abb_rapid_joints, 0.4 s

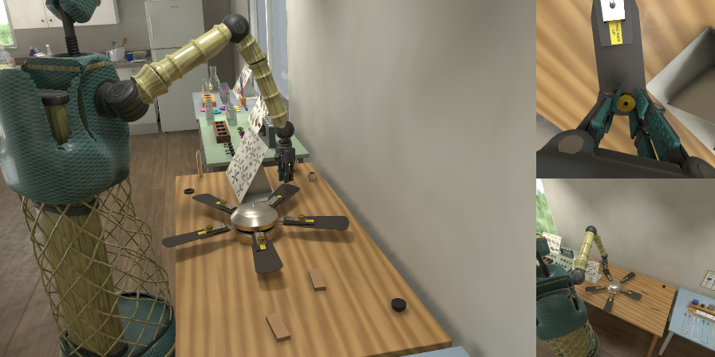R joints 125 29 -27 103 -156 19 -40, 566 -643 888, 1 0 -100, 36 93 0, 24. Torso joints 783. Base. Camera -1208 -1509 1708, 81 44 -39, 46 -89 -4
MoveAbsJ [125.0,28.5,-27.2,102.6,-155.5,19.3,-40.0], vmax, fine, tool0;
g_MoveTo 23.7;
Set_torso [783.1];
Set_base [0.0,0.0,0.0];

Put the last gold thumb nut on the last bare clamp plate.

MoveAbsJ [129.2,32.8,-32.0,107.6,-153.9,16.4,-87.8], vmax, fine, tool0;
g_MoveTo 14.4;
